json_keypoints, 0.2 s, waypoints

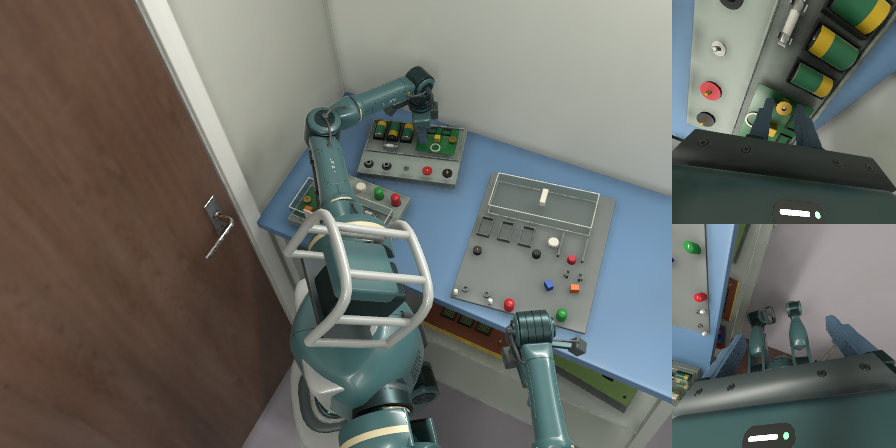R 334 -113 1103, 0 0 -100, 0 -100 0, 110. L 299 676 908, -1 0 -100, 18 98 -1, 29. Base. Camera 93 -585 2477, -4 55 -84, 98 -15 -15
{"right": {"points": [333.9, -113.4, 1222.8, 334.0, -48.2, 1102.9, 333.8, -178.2, 1102.7]}, "left": {"points": [299.7, 676.2, 1028.4, 303.0, 699.8, 908.2, 294.4, 651.5, 908.5]}, "base": [0.0, 0.0, 0.000]}

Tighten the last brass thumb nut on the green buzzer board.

{"right": {"points": [334.0, -113.4, 1223.1, 334.1, -48.1, 1103.2, 333.8, -178.1, 1102.9]}, "left": {"points": [299.7, 675.8, 1028.6, 293.9, 699.6, 908.5, 303.8, 651.4, 908.6]}}
